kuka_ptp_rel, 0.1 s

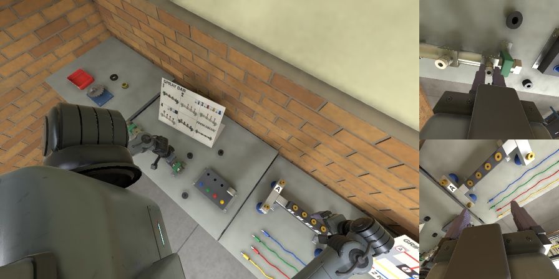R joints 24 -4 -9 76 -3 -101 12, 562 -151 311, 0 0 -100, 0 -100 0, 94. L joints -44 7 28 99 -41 -53 47, 89 409 108, 0 0 -100, 48 -88 0, 20. Torso joints 786. Base. Camera 183 55 1046, 15 37 -91, 92 -38 0

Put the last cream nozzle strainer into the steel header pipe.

L: GRIP(31.9)
